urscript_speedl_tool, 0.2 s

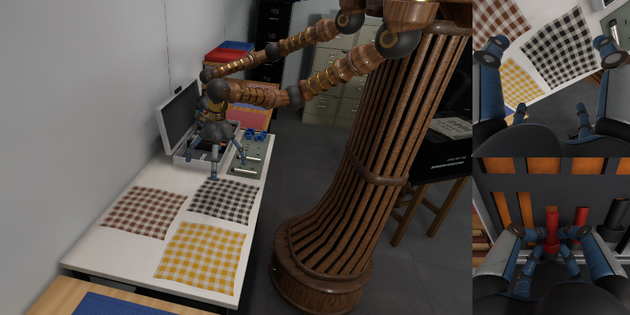R -132 741 1548, 1 100 0, -84 0 -55, 37, tips 0 -24 178, 24 2 177, 2 33 177, -34 -2 177. L -43 611 952, 0 100 0, 2 0 100, 195, tips 0 110 179, 110 0 179, 0 -110 179, -110 0 179. Base. Camera 1640, 3 53 85, 100 -6 0

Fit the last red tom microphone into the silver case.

speedl(in_tool([0.000, -0.001, 0.036, 0.00, 0.00, 0.00]), a=5) # right
rq_move(227) # right
set_thumb([0.000, 0.000, 0.000]) # right
set_index([0.000, 0.000, 0.000]) # right
set_middle([0.000, 0.000, 0.000]) # right
set_ring([0.000, 0.000, 0.000]) # right
speedl(in_tool([0.000, 0.000, 0.000, 0.00, 0.00, 0.00]), a=5) # left
rq_move(0) # left
set_thumb([0.000, 0.000, 0.000]) # left
set_index([0.000, 0.000, 0.000]) # left
set_middle([0.000, 0.000, 0.000]) # left
set_ring([0.000, 0.000, 0.000]) # left
set_base([0.000, 0.000, 0.00])
